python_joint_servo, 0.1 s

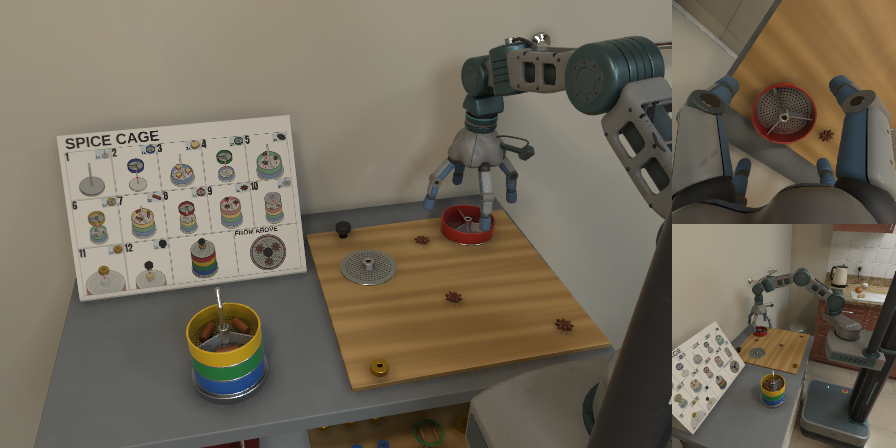R joints 48 -59 52 64 0 64 -74, 663 -21 87, 0 0 -100, 6 100 0, 154, tips 0 -86 158, 87 0 158, 0 87 158, -88 0 158. Torso joints 574. Base. Camera -318 449 744, 81 -16 -56, -20 -98 -1
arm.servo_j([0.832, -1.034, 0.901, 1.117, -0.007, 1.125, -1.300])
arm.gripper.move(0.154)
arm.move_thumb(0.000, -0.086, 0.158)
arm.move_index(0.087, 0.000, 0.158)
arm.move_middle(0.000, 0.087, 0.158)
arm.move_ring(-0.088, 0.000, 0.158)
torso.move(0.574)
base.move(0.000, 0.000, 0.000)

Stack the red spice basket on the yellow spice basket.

arm.servo_j([0.835, -1.038, 0.942, 1.134, -0.006, 1.068, -1.300])
arm.gripper.move(0.142)
arm.move_thumb(0.000, -0.080, 0.157)
arm.move_index(0.081, 0.000, 0.158)
arm.move_middle(0.000, 0.081, 0.157)
arm.move_ring(-0.081, 0.000, 0.157)
